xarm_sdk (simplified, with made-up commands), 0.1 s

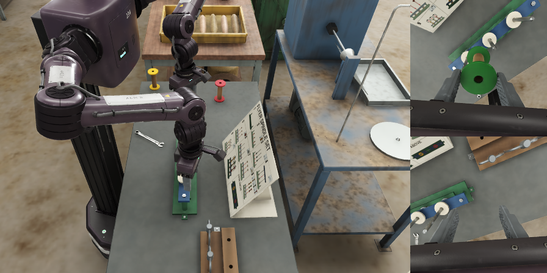R 451 -302 311, 0 1 -100, -1 -100 -1, 62. L 344 -16 358, 0 0 -100, -47 -89 0, 54. Base. Camera 642 -888 1124, -18 68 -72, 96 27 2
right.set_servo_cartesian([450.7, -301.7, 311.3, -179.6, 0.0, -0.6])
right.set_gripper_position(481)
left.set_servo_cartesian([344.4, -16.3, 358.4, 179.9, 0.0, -27.7])
left.set_gripper_position(418)
base.move(0.0, 0.0, 0.0)

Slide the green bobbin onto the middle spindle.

left.set_servo_cartesian([344.6, -23.6, 358.9, 180.0, 0.0, -27.7])
left.set_gripper_position(387)
